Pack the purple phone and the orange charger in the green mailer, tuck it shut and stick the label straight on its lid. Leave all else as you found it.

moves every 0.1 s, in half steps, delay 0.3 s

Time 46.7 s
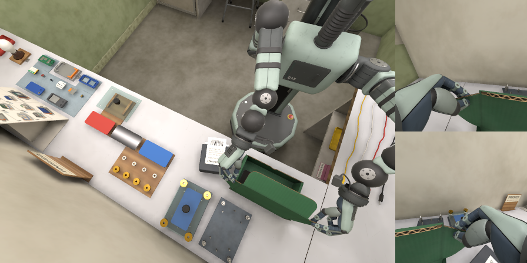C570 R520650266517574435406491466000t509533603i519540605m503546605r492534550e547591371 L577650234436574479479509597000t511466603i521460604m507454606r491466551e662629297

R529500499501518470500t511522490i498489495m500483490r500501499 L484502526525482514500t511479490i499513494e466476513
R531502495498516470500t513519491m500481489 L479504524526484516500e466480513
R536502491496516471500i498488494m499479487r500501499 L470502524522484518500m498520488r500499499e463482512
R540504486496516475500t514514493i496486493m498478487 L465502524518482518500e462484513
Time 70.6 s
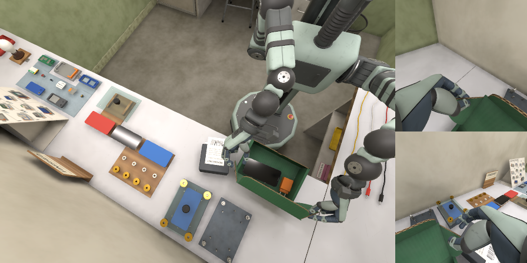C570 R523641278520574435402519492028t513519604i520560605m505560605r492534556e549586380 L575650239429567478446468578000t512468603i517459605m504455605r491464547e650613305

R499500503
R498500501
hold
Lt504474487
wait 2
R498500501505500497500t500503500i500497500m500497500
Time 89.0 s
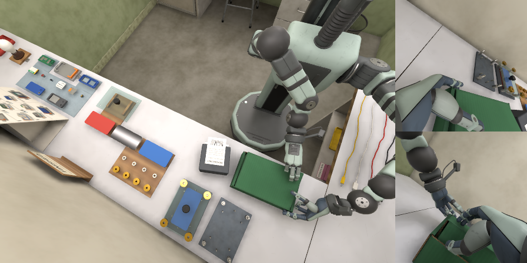C570 R580672274515585450463458417047t512510604i520568605m505572605r492534555e546599360 L571674246412525540516435575077t513507604i520418606m504417605r491466555e669635296

Rm500499500 Lm501500500
R499498503m500498501 Lm501499500
Rm500497501 Lm501498500
Rm500496500 Lm500498500
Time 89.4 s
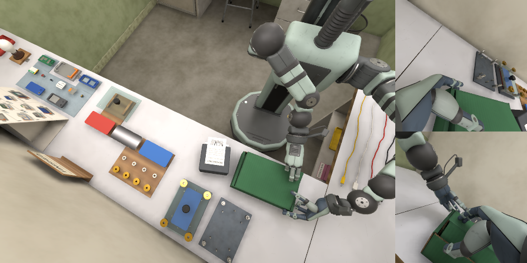C570 R581672276519589459462468413058t512505604i520573605m505577605r492534556e544599361 L571674247412525541516435575077t513507604i520418606m504418605r491466555e669635296

Rm500496500 Lm500498500
R501502502m500496500 Lm500498500
R499506503m500496500
R499514503m500495500
R497522504502498499500
R497522504504498498500
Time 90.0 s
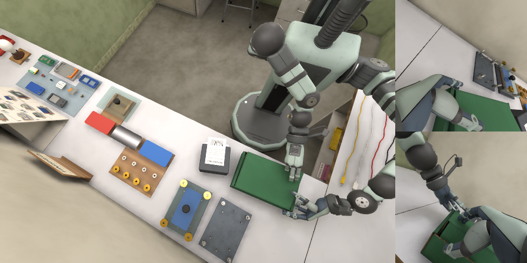C570 R580672276519589458462467414057t512505604i520573605m506576605r492534556e545599361 L571674247412525541516435575079t513507604i520417606m505414605r491466555e669635296

R497516504m499496500
R497510504
R497506504m499498500
hold
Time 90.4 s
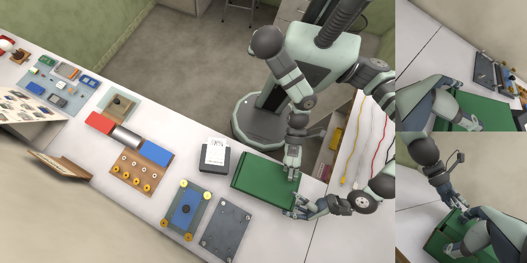C570 R580675276520589459462468413056t512505604i520573605m506573605r492534556e544600360 L571674247412525541516435574079t513507604i520417606m505414605r491466555e669635296

hold
R497506504
R497510504m499499500
R498516505502500499500
R496520506
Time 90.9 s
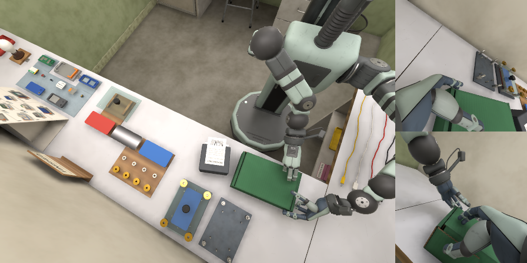C570 R580676276520589459463468413055t512505604i520573605m506572605r492534556e544601359 L571674247412525541516435575079t513507604i520417606m505414605r491466555e669635296

R496522506m499499501
R496520506m499499501
R498516505
R497516504
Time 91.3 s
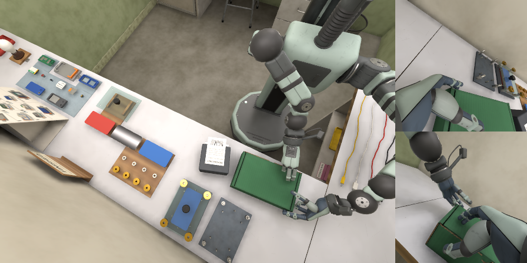C570 R580678276520589460463469413056t512505604i520573605m505573605r492534556e544602358 L571674247412525541516435575079t513507604i520417606m505414605r491466555e669635296

hold
Rm498497501 L500500500
R496510502 L507498496
R497506504m498497501 L515494490500498500500
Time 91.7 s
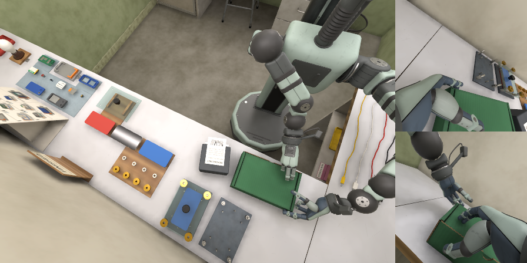C570 R580680277520589458463467413057t512505604i520573605m506575605r492534556e544602357 L571674247412525541516435575079t513507604i520417606m505414605r491466555e669635296

R497500504m497496501 L527490482500496500500
R498490505 L538486478500496500500
R497480508504498498500 L545484477497496499500
R495472512500498500500t500502500i500498500m500498500 L543484483492498497500t500497500m500502500
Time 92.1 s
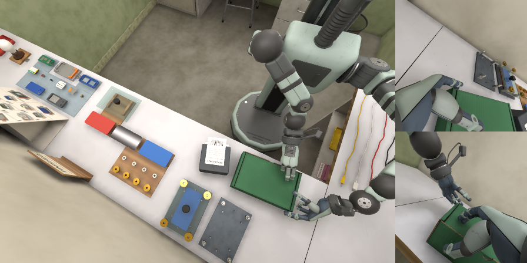C570 R580679277520589458463468413057t512505604i520573605m506575605r492534556e544602358 L572674246412525540516435575079t513507604i520417606m505414605r491466555e670635296

R485470519496496500500t500505500i500495500m502497499 L536484495484500495500t500493500i500501499m500505500
R476476523494494501500t500505500m502494499 L528486506478504491500t500490500i500504499m500508500e522490509
R463484528491490505500t500505500i500495500 L524488512471506488500t500489500i500506499m500510500e523488511
R454490533489488505500t500505500i500495500m500495500 L520488517466508486500t500489500i500505498m500511500
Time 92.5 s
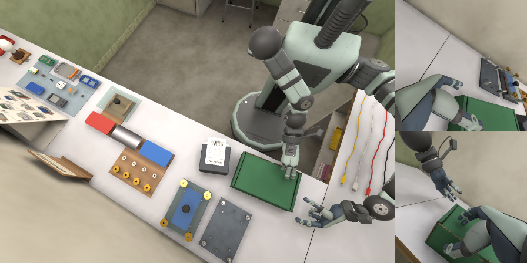C570 R579676278520589460464469412053t513506604i520572605m504571606r492534556e541599362 L582671240411527537513438577077t513505604i520417606m505415605r491466555e676633298

R447492536488488506500t500504500i500495500 L521488519466508486500t500489500i500506499m500511500
R445494537488486506500t500501500i500499500m500499500 L521488519466508486500t500494500i500508500m500511500
R447494536488486506500t500508499i499496499m500496499r500500499 L521488519466508486500t500495500i500510500m500505500
R447494536487486505500t500501500i500499500m500499500r500499500e408536553 L521488519466508486500t500497500i500505500m500504500
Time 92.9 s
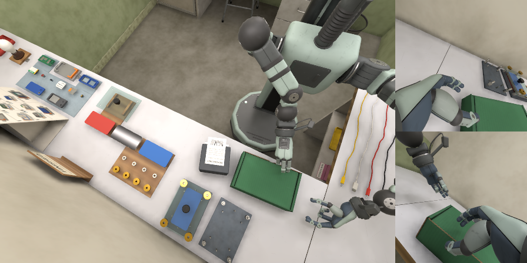C570 R571672284521587455471461412041t513512604i520566605m505565605r492534556e529598370 L587669242416543533512455589054t513492604i520425605m505428605r491466555e682629301

R445494537487486505500t500503500i500498500m500499500e406548562 L522488520466510486500i500505500
R445496537488486506500t500498500i500501500m500501500e411556568 L520488521466510486500t500497500i500501500m500503500
R447496536488486506500t500499500m500501500e420564572 L519488520466508486500t500489498i500506499m500506498r500500498
R447494536488486506500i500501500 L521488519466508486500t500499500i500501500m501500500r501500500
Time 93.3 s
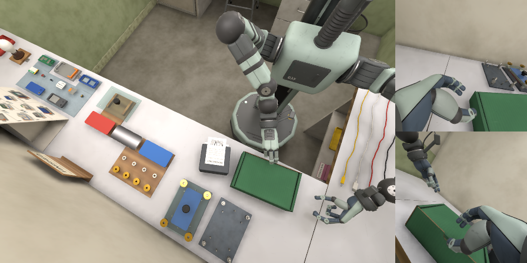C570 R560671291522583449482452414034t513516604i520563605m505562605r492534555e511605382 L593667245423558525514477596039t513486604i520434605m505436605r491466555e688625305

R447494536488484506500 L522488520466508486500r500500501
R447494536486484507500 L521488519467508488500m500497501
R447494536486486507500 L521488519467508488500t500503500
R448494535488486506500 L520486517466510486500
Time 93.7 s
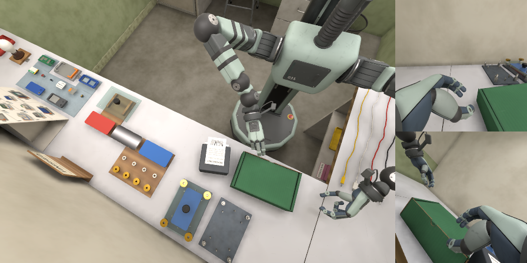C570 R548669298524579443492443418036t513515604i520564605m505563605r492533556e496618399 L597665249431571514520500598030t513481604i520437605m505439605r492466555e694623309

R448494535488486506500 L520484517466508486500
R447496536488486506500 L520482517466508486500
R447496536488486506500 L520482517467508488500
R447494536488486506500 L519480515467508488500
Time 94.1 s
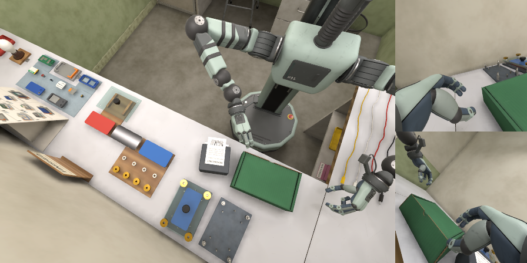C570 R537668305527574438504435424036t513515604i520564605m505563605r492533556e489634416 L602663252439579499527523594036t513485604i520436605m505437605r491466556e699623313

R448494535488486506500 L519480515466508486500
R448494535488486506500 L517480516466508486500
R448494535487486505500e513562534 L517480516466508486500
R448494535488488504500e514546527 L519482515467510488500
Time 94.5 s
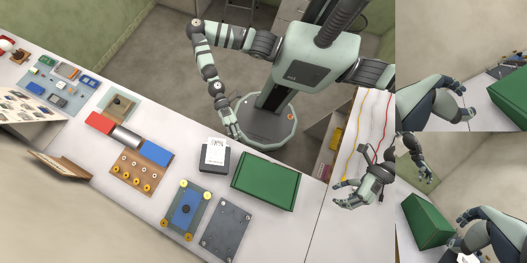C570 R525667312530569434514428432036t513515604i520564605m505563605r492533556e489651430 L606659254446582482536542584036t513485604i520436605m505437605r491466556e705624317

R456494532491488505500 L521482514467510488500
R466494526491490505500 L519482515467508488500
R477496516493494504500 L513486512475506490500
R485498510496496502500 L510492506483504493500
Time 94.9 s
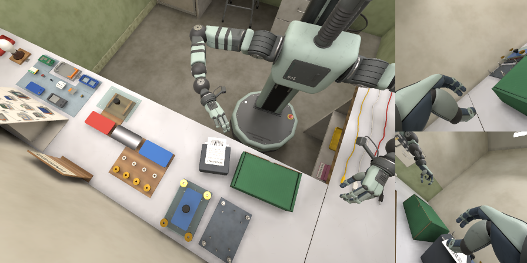C570 R515666318534564431522424439036t513515604i520564605m505563605r492533556e492661435 L609656256452581467545555570036t513485604i520436605m505437605r491466556e708627319

R494498505 L506496504
L504498503
R501498502
hold
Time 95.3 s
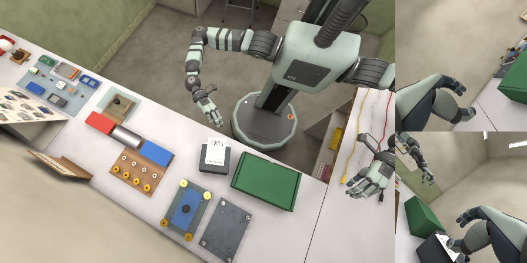C570 R510665322536562430527421445036t513515604i520564605m505563605r492533556e493664437 L612653258456577454552564557036t513485604i520436605m505437605r491466556e712630322

hold
hold
R503498501
R504498500 L503500501
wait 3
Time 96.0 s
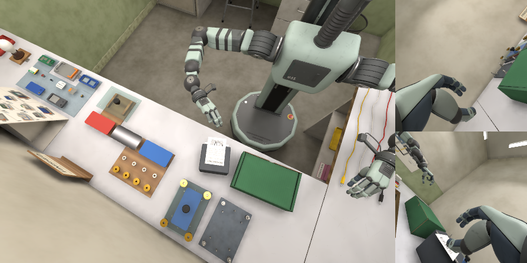C570 R509665322536562430527421444036t513515604i520564605m505563605r492533556e493664437 L612653258456577453552564556036t513485604i520436605m505437605r491466556e713631322

R498506496t500503500i500497500m500497500
R495514489498500501500t500505500i500495500m500496500
R492524479m500496500
R492530471t500503500i500499500m500499500
R494532470t500499500i500499500
